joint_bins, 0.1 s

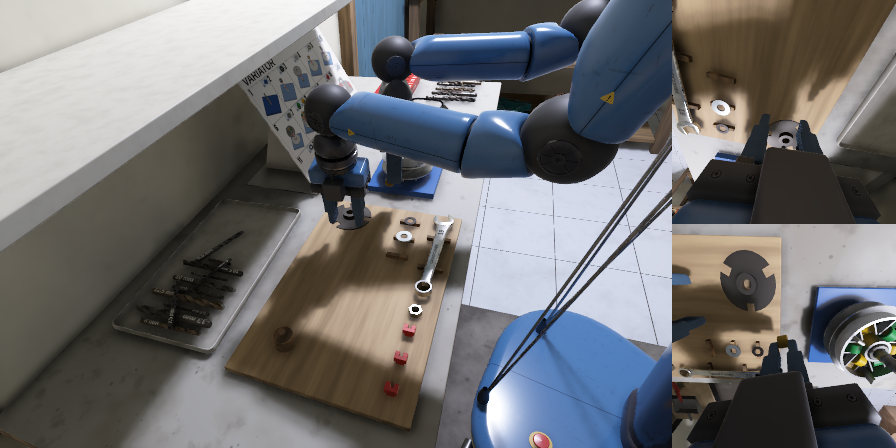R joints -32 22 71 2 -93 8, 489 49 87, -2 3 -100, 40 -91 -4, 13. L joints 0 12 81 7 -92 106, 520 188 69, 3 -12 -99, 96 28 0, 40. Torso joints 710. Base. Camera 164 693 544, 47 -62 -62, -84 -54 -9

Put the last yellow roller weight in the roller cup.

138 128 136 130 119 109 28 118 136 113 121 133 137 108 128 128 128 128
